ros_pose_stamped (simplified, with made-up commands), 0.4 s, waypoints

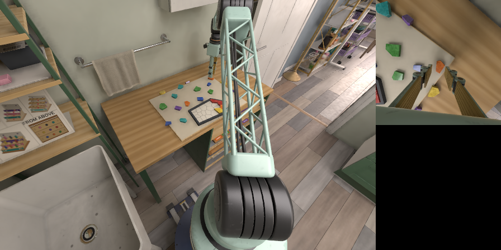R 824 -670 71, -2 2 -100, 44 -90 -2, 46. Base. Camera 41 164 784, 50 -38 -77, -60 -80 0
pose: {position: {x: 0.8242, y: -0.6700, z: 0.0708}, orientation: {x: -0.974, y: -0.224, z: 0.008, w: 0.011}}
gripper: {position: 0.0458}
base: {forward: 0.0000, left: 0.0000, turn_left: 0.000}

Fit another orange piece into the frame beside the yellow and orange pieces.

pose: {position: {x: 0.8295, y: -0.6736, z: 0.0677}, orientation: {x: -0.971, y: -0.237, z: 0.000, w: 0.002}}
